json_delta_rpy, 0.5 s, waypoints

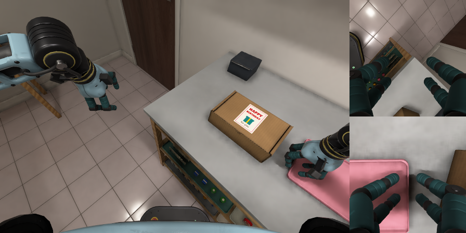R 290 -404 843, 2 -2 -100, 70 72 0, 24, tips 19 -20 131, 19 20 131, -19 20 131, -19 -20 131. L 451 210 992, 34 0 -94, 94 0 34, 54, tips 19 35 131, 19 -35 131, -19 -35 131, -19 35 131. Base. Head 1 55. Camera 125 0 1346, 58 1 -82, 1 -100 0

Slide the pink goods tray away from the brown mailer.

{"right": {"position": {"x": -1.0, "y": 0.2, "z": -24.7}, "rotation": {"roll": -0.1, "pitch": -0.1, "yaw": 0.0}, "index": {"index_x": 0.0, "index_y": 0.3, "index_z": 0.4}, "middle": {"middle_x": 0.0, "middle_y": 0.5, "middle_z": 0.7}, "ring": {"ring_x": 0.0, "ring_y": -0.1, "ring_z": -0.1}}, "left": {"position": {"x": -0.2, "y": 0.0, "z": 0.0}, "rotation": {"roll": -0.1, "pitch": 0.0, "yaw": 0.0}, "thumb": {"thumb_x": 0.0, "thumb_y": 0.0, "thumb_z": -0.1}, "index": {"index_x": 0.0, "index_y": -0.4, "index_z": 0.0}, "middle": {"middle_x": 0.0, "middle_y": -0.4, "middle_z": 0.0}, "ring": {"ring_x": 0.0, "ring_y": 0.4, "ring_z": 0.0}}, "base": {"forward": 0.0, "left": -0.1, "turn_left": 0.0}}
